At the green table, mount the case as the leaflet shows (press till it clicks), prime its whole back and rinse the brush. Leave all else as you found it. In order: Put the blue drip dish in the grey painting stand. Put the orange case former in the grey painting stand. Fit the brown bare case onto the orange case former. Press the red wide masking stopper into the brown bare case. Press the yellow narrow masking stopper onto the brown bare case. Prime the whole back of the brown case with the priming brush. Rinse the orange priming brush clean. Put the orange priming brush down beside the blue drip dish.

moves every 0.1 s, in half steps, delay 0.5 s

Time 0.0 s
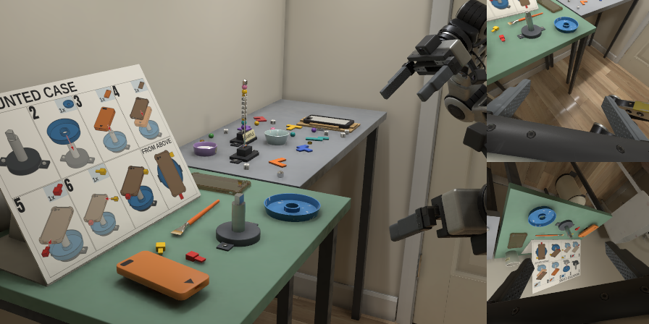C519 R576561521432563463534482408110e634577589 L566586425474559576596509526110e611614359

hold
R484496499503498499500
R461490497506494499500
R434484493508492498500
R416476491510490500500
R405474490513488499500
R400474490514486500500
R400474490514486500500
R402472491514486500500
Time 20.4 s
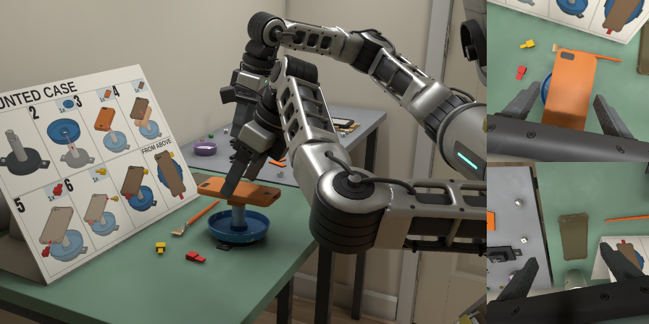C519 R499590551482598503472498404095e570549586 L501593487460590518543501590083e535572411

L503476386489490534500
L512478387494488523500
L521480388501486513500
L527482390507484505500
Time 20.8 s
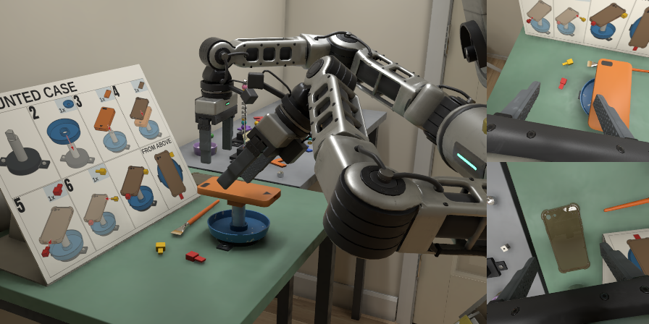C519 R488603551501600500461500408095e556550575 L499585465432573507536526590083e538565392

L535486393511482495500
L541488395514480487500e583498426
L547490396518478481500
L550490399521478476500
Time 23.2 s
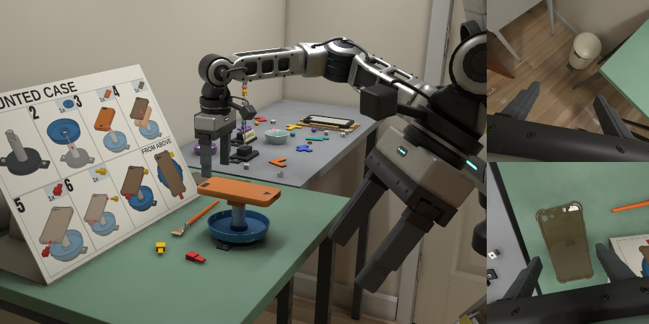C519 R488612551500600500462500408083e555553576 L529572377447585493487500599083e598569340

R500498500500500500460
R500498500500500500460
R500500500500500500490
R500500500500500500490
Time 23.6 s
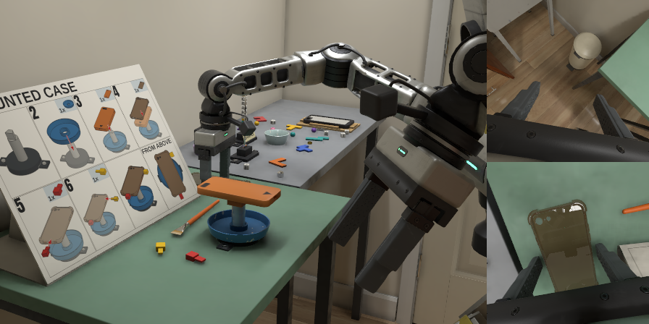C519 R488619551500600500462500408083e555556577 L529572377447585493487500599083e598569340

R500500500500500500490
hold
hold
hold
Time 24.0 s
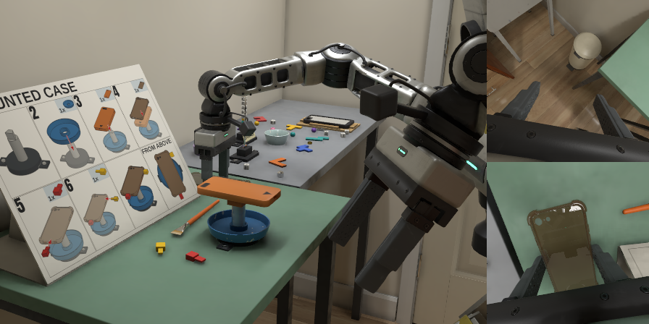C519 R488619551500600500462500408070e555556577 L529572377447585493486500599083e598569340

hold
R500472500
R507446497499496502500
R530434492500484507500
R558438486501470513500
R579448481500458517500e576496552
R592460476499450519500e583512555
R597466475499448519500e586526552
R600468474499448519500
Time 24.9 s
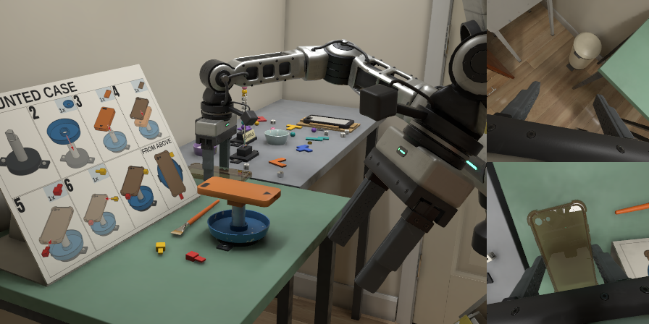C519 R490610550498600500467499406070e558553579 L529572377447585493486500599083e598569340

R599468473499446519500
R595466471499444519500
R588468468499442519500
R578470464500440517500
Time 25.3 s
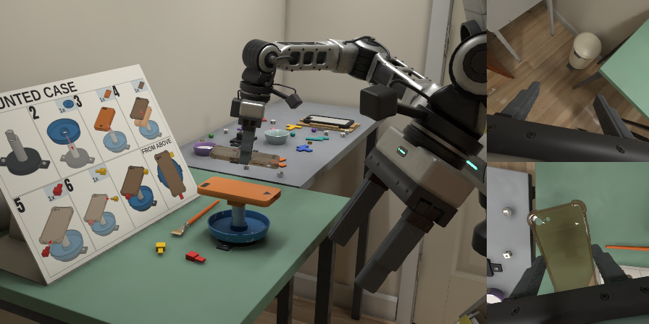C519 R507601546485599498496497400070e571554588 L529572377447585493487500599083e598569340

R563474461503438514500
R548476458505438511500
R532480454506438509500
R517484451507436507500
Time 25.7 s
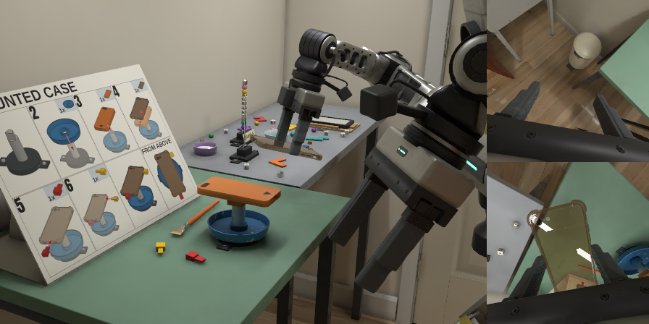C519 R527594540472595489536500407070e588563596 L529572377447585493487500599083e598570340

R502488451508436506500e474462492
R490492452511438505500e464450485
R478494448511438505500e454442475
R467496446512438504500
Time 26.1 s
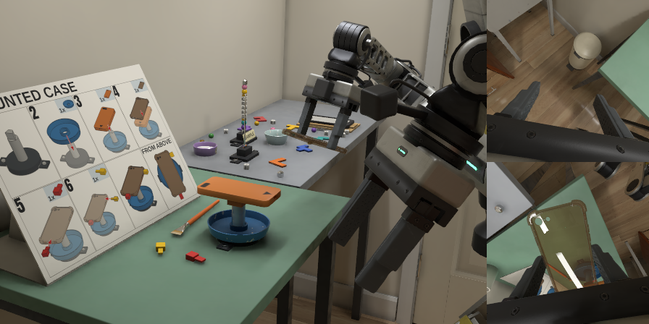C519 R540588532470593478573508432070e594568598 L529572377447585493486500599083e598570340

R456498448515440503500
R449502448516440501500
R440504446516440501500
R434504447518440502500e419458427
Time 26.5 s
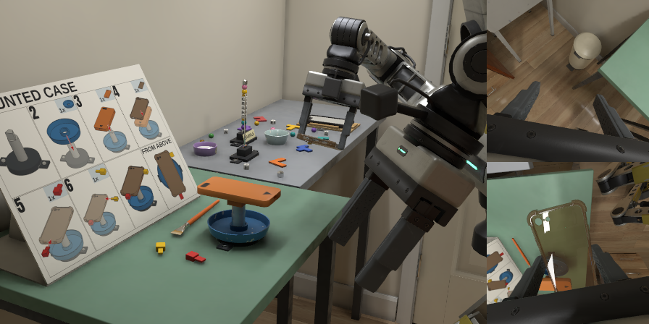C519 R539586521478594473595515474070e588560595 L529572377447585493487500599083e598569340

R434504447519440501500e422464419
R434504447519440501500e425474415
R431504448518440502500
R430504450518440502500
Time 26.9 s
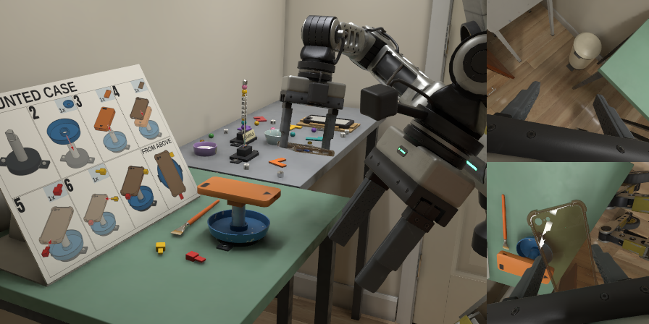C519 R528586508491597477595515526070e568546583 L529572377447585493486500599083e598570340

R435506453518442502500
R443510456516450501500
R463524472511468502500
R484534489506486502500
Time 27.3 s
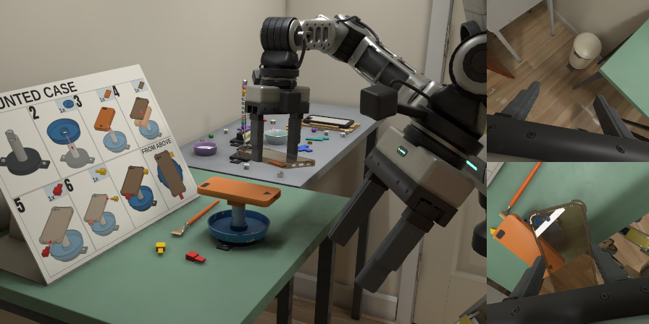C519 R515587498498599487577510563070e556540569 L529572377447585493486500599083e598569340

R494526501502496501500
hold
hold
hold
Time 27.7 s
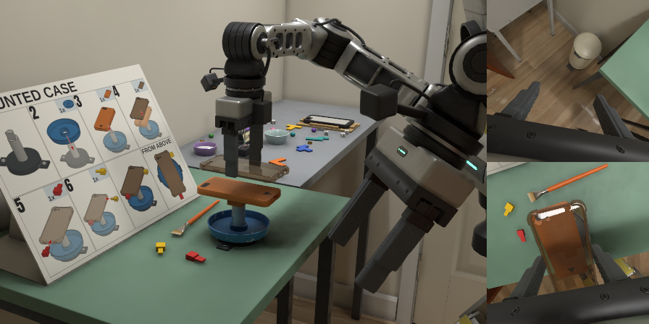C519 R502589488501600499547501588070e543540550 L529572377447585493486500599083e598569340

hold
hold
hold
R502498501
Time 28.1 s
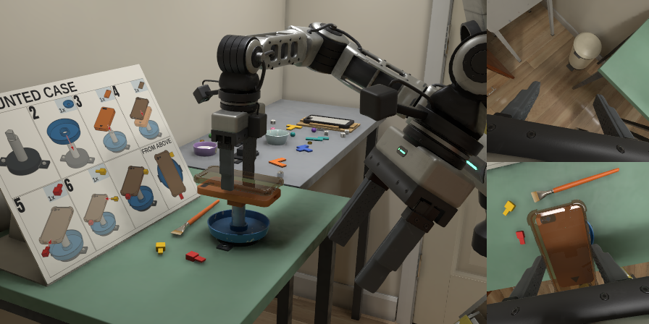C519 R501593488500600500544500590070e541543547 L529572377447585493487500599083e598569340

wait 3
R500506500
R501512498
R500516500
R500514500
R500514500
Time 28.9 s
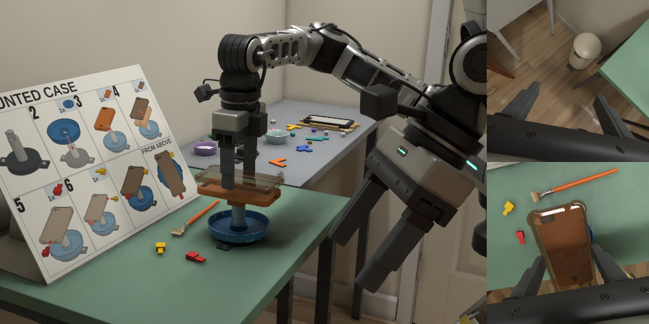C519 R501593488500600500544500590070e541542548 L529572377447585493486500599083e598569340

R499512497
R498508499
R500504500
R500504500499498502500e503494502
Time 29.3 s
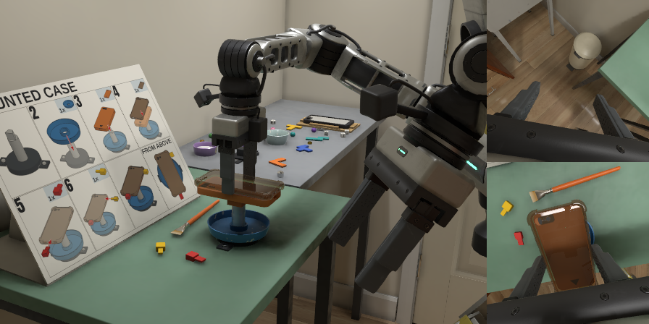C519 R501595488500600500544500590070e541543548 L529572377447585493486500599083e598569340

hold
hold
hold
hold
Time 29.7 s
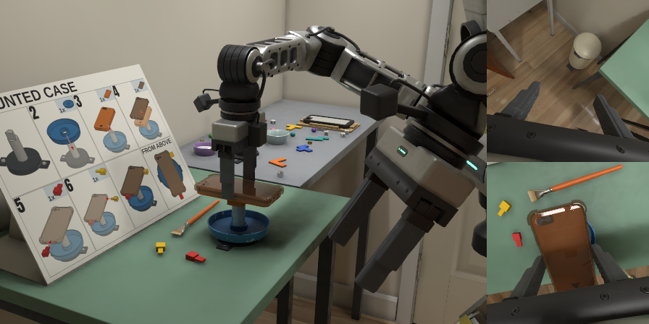C519 R501597488500600500544500590070e540544548 L529572377447585493486500599083e598569340

R500508500
R500516500
R500524500
R500528500
R500520500
R501510498
R501502498
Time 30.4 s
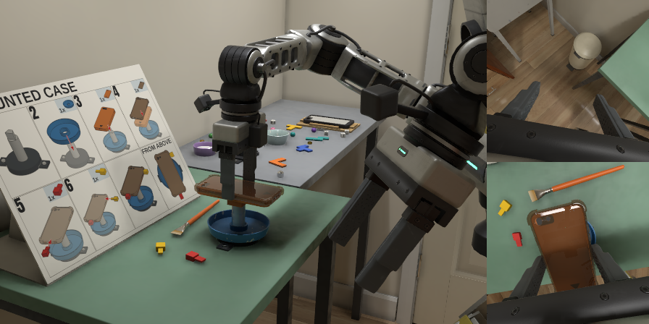C519 R501597488500600500543500590070e541544548 L529572377447585493486500599083e598569340

R501494498
R501492498
hold
hold
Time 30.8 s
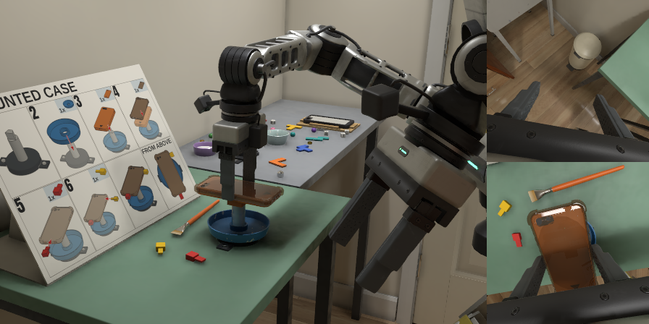C519 R501598488499600500543500590070e541544548 L529572377447585493486500599083e598569340

R501492498500500500517
hold
hold
R499502502
R497488501
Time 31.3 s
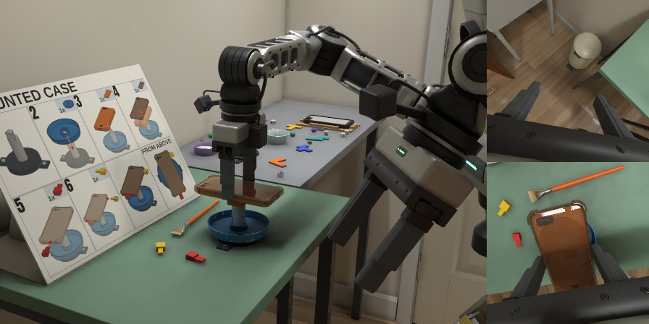C519 R501598488500600500543500590070e541544548 L529572377447585493486500599083e598569340

R497460498
R478448482503502499500
R448458459504504501497
R433490439501508496500
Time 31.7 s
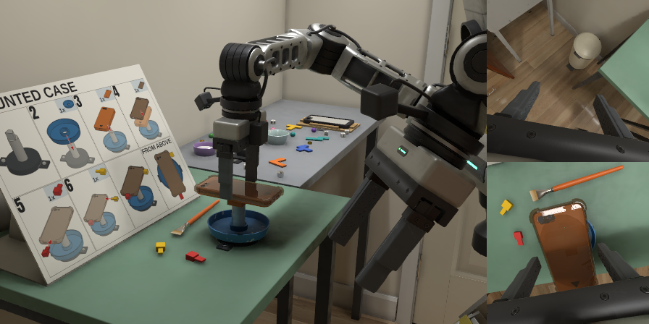C519 R501596488499600500543500590087e541543548 L529572377447585493486500599083e598569340

R434526430494514488473
R444558433486518481460
R460578438481522478470
R475582456484518481481
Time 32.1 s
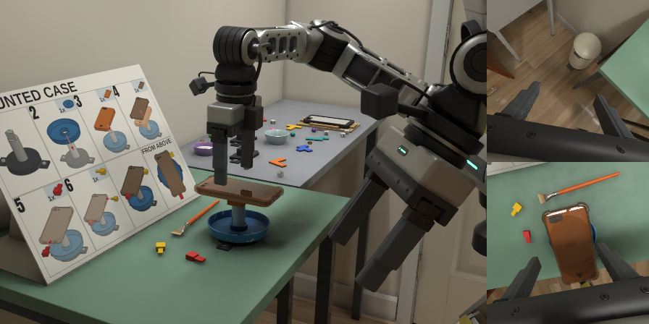C519 R498588485500600501544499590087e541541545 L529572377447585493486500599083e598569340

R488572479492510490500
R495548494
R498522499
hold
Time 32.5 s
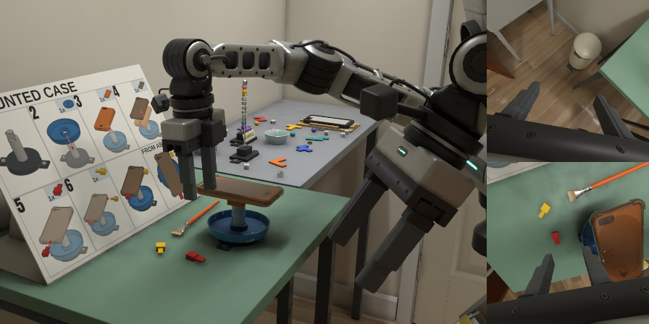C519 R484597469513599492555499583027e533552518 L529572377447585493486500599083e598569340

hold
hold
R497516501500498500500
R496534499497496501500
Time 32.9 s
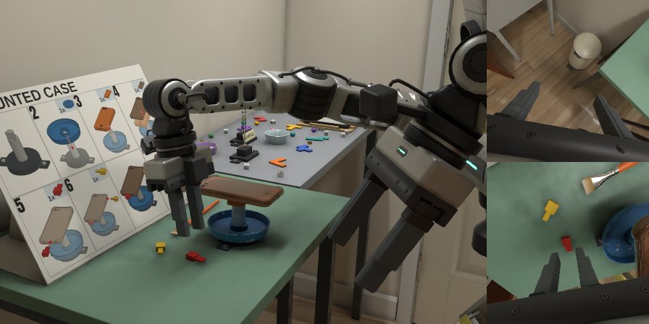C519 R482608466517598488559499581025e532559514 L529572377447585493487500599083e598569340

R497542501
R497536501500498500500
R498530499
R501522498
R500512500
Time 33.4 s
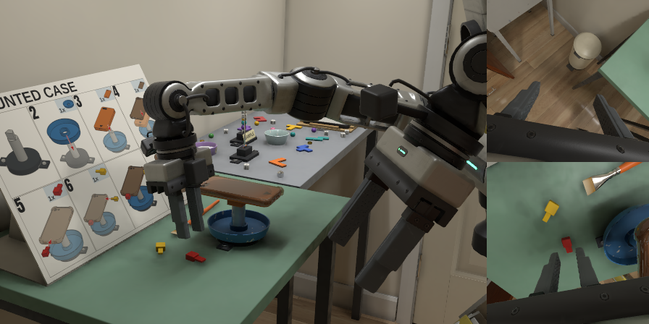C519 R482610466517598488558500581025e531561515 L529572377447585493486500599083e598569340

R500504500
hold
R500500500500500500486
hold
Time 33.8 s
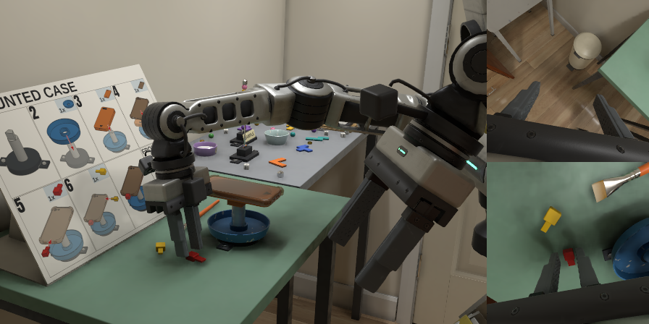C519 R482617466517598488557500582025e531564515 L529572377447585493486500599083e598569340

hold
hold
hold
hold
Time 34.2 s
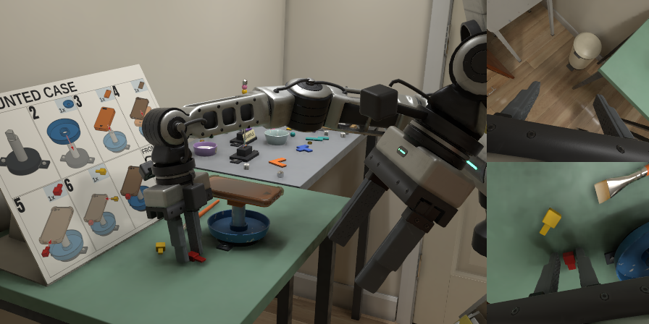C519 R482619466517598488557500582025e531565516 L529572377447585493486500599083e598569340

R500472500
R503446499500504500500
R513434495498522499500
R524440490498542499500e509452540
R531452487497554501500e510450553
R535466488496560499500
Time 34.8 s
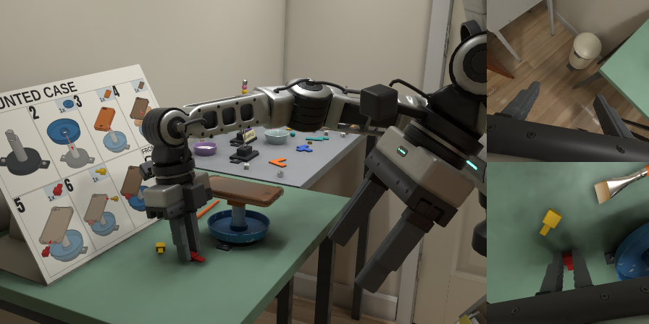C519 R482619466517598488557500582015e531565515 L529572377447585493486500599083e598569340

R535474488497562498500
R536474486497564498500
R536474486497564498500
R534474489497564498500
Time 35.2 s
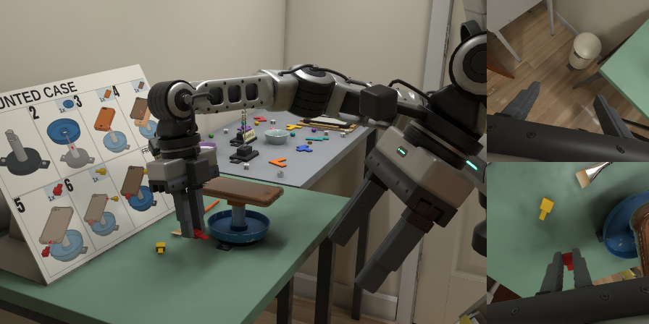C519 R485605465514598484573501568015e532554522 L529572377447585493487500599083e598569340

R533476491497562498500e525456524
R533478494497562498500
R534480497498564499500
R533482498498564499500
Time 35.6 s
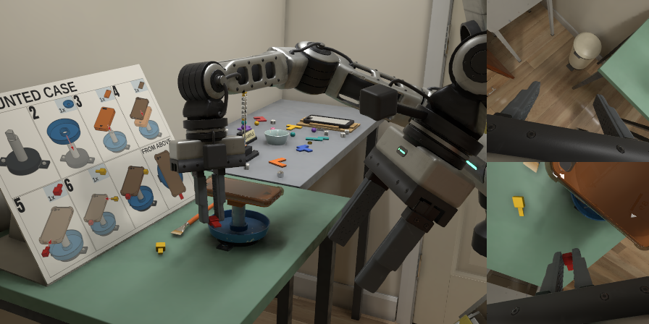C519 R493599462505597477596502528015e535547532 L529572377447585493487500599083e598569340

R532484503498564499500
R532488507499564497500
R532490510499562497500e537452496
R534492511499562497500
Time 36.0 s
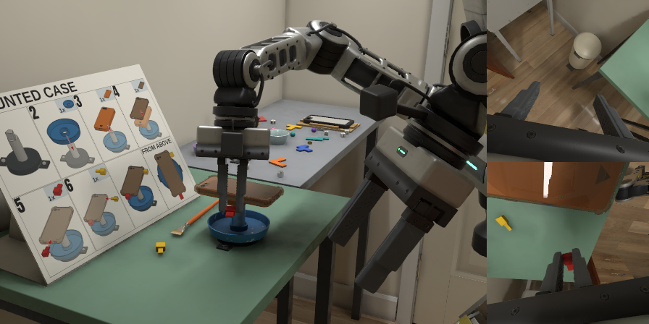C519 R500594460495597475598501482015e541537536 L529572377447585493486500599083e598569340

R531494514499564497500
R532498517502564497500
R532500520502562497500
R533502523502562497500
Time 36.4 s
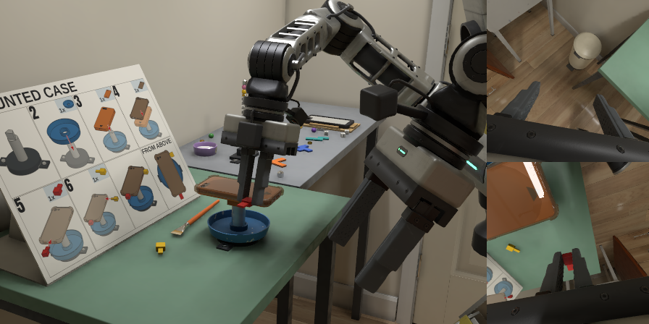C519 R507591461484597479579500439015e548528537 L529572377447585493486500599083e598569340

R532504527501564496500
R532504527501564496500
R533504525501564498500e527480489
R533506525502562497500e512492496
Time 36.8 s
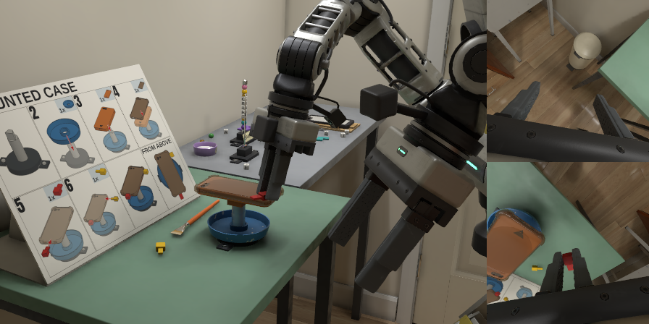C519 R513590464479597487548499412015e554521535 L529572377447585493487500599083e598569340

R526510525502556497500e502500501
R517516524501550498500e494506505
R504526519501530498500e480514508
R491530513501512498500e475516507
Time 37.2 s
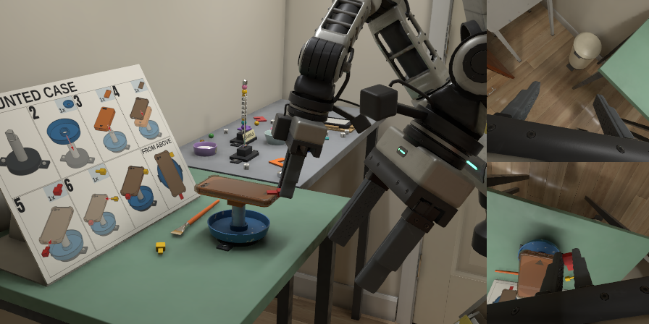C519 R521591470478597500496499400015e563513532 L529572377447585493486500599083e598569340

R488522506e486510503
hold
hold
hold
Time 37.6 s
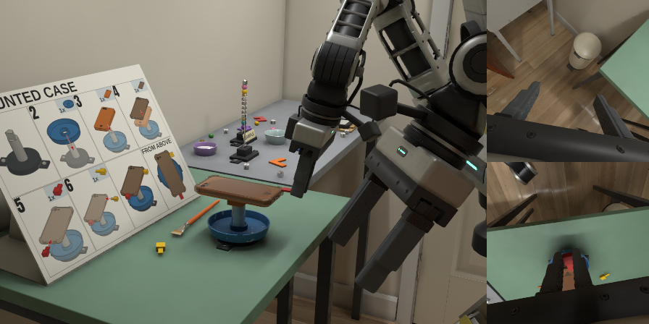C519 R526593475480598508461500408015e563514532 L529572377447585493486500599083e598569340

R496498502
R492498504500498500500
R489500505
R491500503
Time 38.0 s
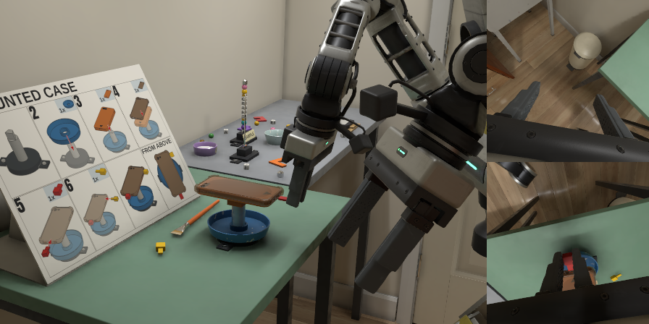C519 R525598477482598510456501410015e560516533 L529572377447585493486500599083e598569340

hold
R497500501499500502500
hold
hold
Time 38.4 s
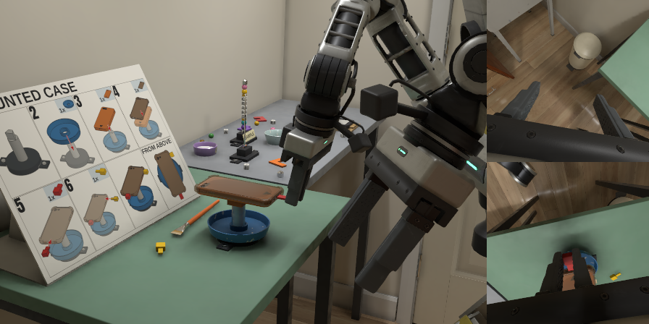C519 R524597477481598510457501410015e560516533 L529572377447585493486500599083e598569340

R493498503
R487498505
R482500509
R483500507
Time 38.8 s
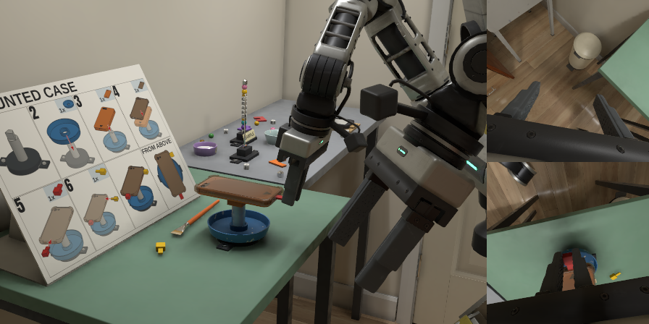C519 R523597477481598509457500410015e559517534 L529572377447585493486500599083e598569340

hold
hold
hold
R497500501
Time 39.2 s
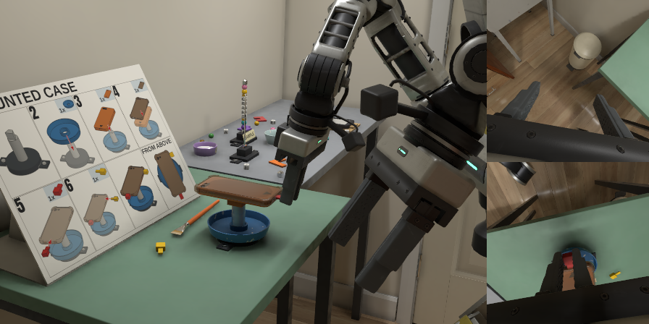C519 R521597478482598509457500410015e558517535 L529572377447585493486500599083e598569340

R498500499500500500513
hold
R500500500
hold
R503496499
